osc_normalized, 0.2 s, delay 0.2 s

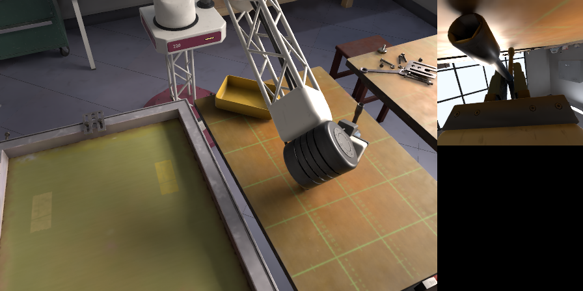R 1152 51 53, -40 77 -50, -88 -47 -2, 15. Camera 1507 -395 602, -61 25 -75, 38 92 0

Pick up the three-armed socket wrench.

[0.000, 0.000, 0.077, -0.028, 0.015, -0.014, 1.00]
